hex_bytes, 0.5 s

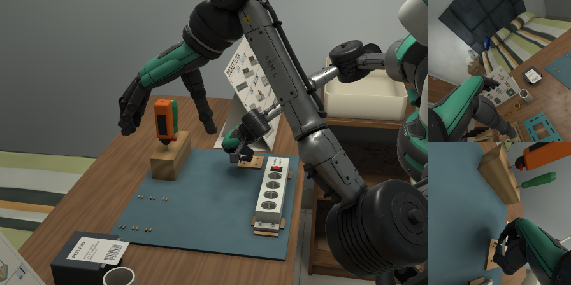R 59 731 1322, 31 86 41, -79 0 61, 0, tips 18 36 106, 19 54 108, 7 43 69, -10 41 61, -22 40 55. L -73 313 678, 0 100 1, 98 1 -20, 96, tips 15 12 123, 21 -106 124, 4 -106 125, -13 -107 122, -28 -104 102. Base. Camera 775, -1 45 89, 100 3 0

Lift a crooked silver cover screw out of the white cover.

75283A85180D5417FCFFB8008008007FE7EE7FD800800800800800800800800800800800800800800800000800800800800800800800800800800800800800800800800800800
